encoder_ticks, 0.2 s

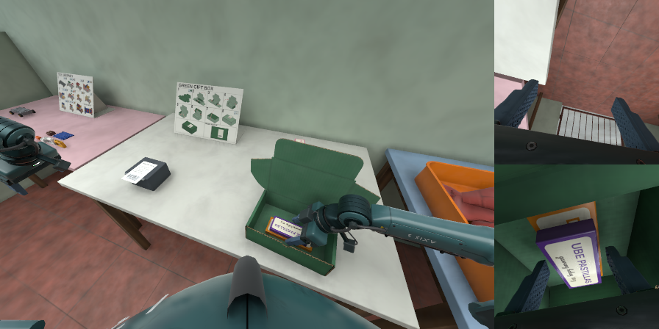R joints 48 62 -78 124 -120 50 -2, 371 -148 36, 22 45 -87, -90 44 -1, 70. L joints 99 76 -108 77 -115 75 81, 470 642 169, 15 48 -87, -96 28 -1, 91. Torso joints 387. Base. Head 0 41. Camera 113 0 543, 75 0 -66, 0 -100 0
2596,2755,1163,3462,687,2619,2029,70,3180,2913,817,2925,734,2897,2968,91,387,0,0,2048,2049,2517

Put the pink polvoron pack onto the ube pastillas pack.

2639,2768,1157,3488,716,2639,2040,70,3180,2914,817,2926,734,2898,2967,91,386,0,0,2048,2048,2517
